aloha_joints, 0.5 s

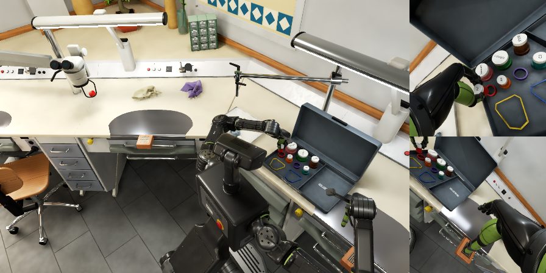R joints 122 82 -78 122 -77 90 -155, 354 -311 246, -1 0 -100, 95 33 0, 96, tips 15 -12 123, 21 106 124, 4 106 125, -13 107 122, -28 104 102. L joints 77 46 -65 114 53 -95 66, 506 185 82, -1 0 -100, -99 -13 1, 20, tips 15 -29 124, 24 -62 125, 7 -66 125, -10 -42 56, -22 -41 51. Torso joints 354. Base. Camera -346 -494 1235, 33 62 -71, 85 -53 -6
[1.338, 0.804, -1.138, 1.998, 0.920, -1.652, 1.157, 0.21, 0.015, -0.029, 0.124, 0.024, -0.062, 0.125, 0.007, -0.066, 0.125, -0.010, -0.042, 0.056, -0.022, -0.041, 0.051, 2.130, 1.434, -1.365, 2.130, -1.345, 1.573, -2.699, 1.00, 0.015, -0.012, 0.123, 0.021, 0.106, 0.124, 0.004, 0.106, 0.125, -0.013, 0.107, 0.122, -0.028, 0.104, 0.102, 0.354, 0.000, 0.000, 0.000]

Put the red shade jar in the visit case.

[1.306, 0.777, -1.161, 1.978, 0.872, -1.625, 1.175, 0.05, 0.016, -0.042, 0.121, 0.023, -0.057, 0.123, 0.006, -0.057, 0.122, -0.011, -0.042, 0.056, -0.021, -0.040, 0.051, 2.130, 1.434, -1.365, 2.130, -1.345, 1.573, -2.699, 1.00, 0.015, -0.012, 0.123, 0.021, 0.106, 0.124, 0.004, 0.106, 0.125, -0.013, 0.107, 0.122, -0.028, 0.104, 0.102, 0.354, 0.000, 0.000, 0.000]
